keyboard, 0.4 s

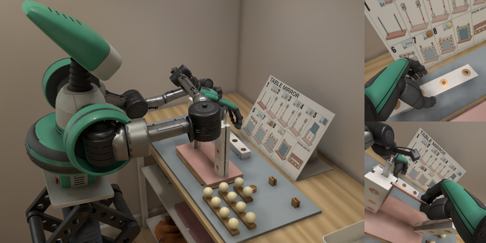R 82 775 1438, 6 100 4, 91 -7 41, 0, tips 15 42 124, 24 53 125, 6 54 125, -10 43 56, -22 42 51. L 192 934 1602, 4 92 -38, -94 -10 -34, 60, tips 15 -10 124, 21 -85 126, 4 -84 125, -12 -85 121, -27 -84 111. Base. Camera 1026, -1 49 87, 100 2 0

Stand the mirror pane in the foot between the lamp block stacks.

R> a1 f3
